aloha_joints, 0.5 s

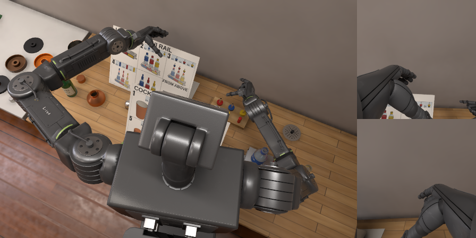R joints 16 34 -36 93 9 -32 95, 580 -153 191, 39 67 -64, 86 -50 0, 61, tips 12 -10 103, 13 89 104, 5 37 62, -8 34 56, -18 33 51. L joints 72 60 -79 102 88 -28 55, 578 151 410, 1 -77 -64, -100 -1 0, 81, tips 13 10 103, 18 -89 104, 3 -90 105, -11 -90 102, -23 -88 86. Torso joints 921. Base. Camera -91 -25 1243, 41 7 -91, 17 -99 0
[1.258, 1.055, -1.379, 1.785, 1.530, -0.489, 0.955, 1.00, 0.013, 0.010, 0.103, 0.018, -0.089, 0.104, 0.003, -0.090, 0.105, -0.011, -0.090, 0.102, -0.023, -0.088, 0.086, 0.277, 0.585, -0.629, 1.628, 0.165, -0.557, 1.660, 0.75, 0.012, -0.010, 0.103, 0.013, 0.089, 0.104, 0.005, 0.037, 0.062, -0.008, 0.034, 0.056, -0.018, 0.033, 0.051, 0.921, 0.000, 0.000, 0.000]

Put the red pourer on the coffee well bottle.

[1.258, 1.055, -1.379, 1.783, 1.532, -0.489, 0.953, 1.00, 0.013, 0.010, 0.103, 0.018, -0.089, 0.104, 0.003, -0.090, 0.106, -0.011, -0.090, 0.102, -0.024, -0.088, 0.086, 0.511, 0.658, -0.988, 1.356, 0.481, -0.303, 1.406, 0.39, 0.013, 0.010, 0.105, 0.013, 0.068, 0.105, 0.005, 0.037, 0.063, -0.008, 0.034, 0.055, -0.018, 0.032, 0.051, 0.921, 0.000, 0.000, 0.000]
